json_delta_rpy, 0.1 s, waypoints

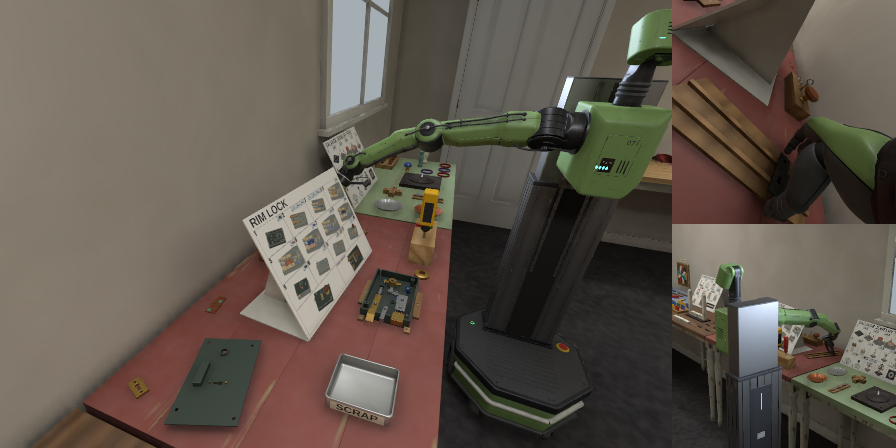R 183 -826 23, -6 -24 -97, 94 -34 2, 48, tips 14 4 124, 15 89 125, 7 43 74, -10 40 66. Base. Camera 1196 -409 550, -84 -31 -45, -36 93 3

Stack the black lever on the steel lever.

{"arm": {"position": {"x": -1.5, "y": -0.4, "z": -0.4}, "thumb": {"thumb_x": 0.1, "thumb_y": -0.2, "thumb_z": 0.0}, "index": {"index_x": 0.0, "index_y": 0.2, "index_z": 0.0}, "middle": {"middle_x": 0.0, "middle_y": 0.8, "middle_z": -0.5}, "ring": {"ring_x": 0.0, "ring_y": 0.1, "ring_z": -0.3}}, "base": {"forward": 0.2, "left": 0.0, "turn_left": -0.1}}
